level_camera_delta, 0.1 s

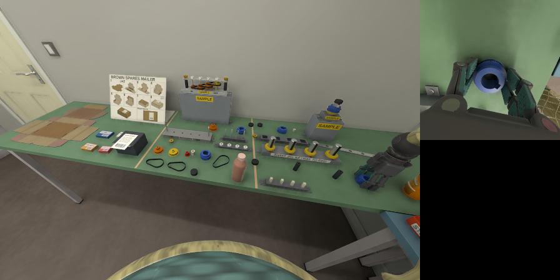R 731 571 378, 0 100 0, -38 0 -93, 61. Base. Camera 1455, 0 65 76, 100 0 0

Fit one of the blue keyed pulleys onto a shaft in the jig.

R500484501500500500494 B500500500
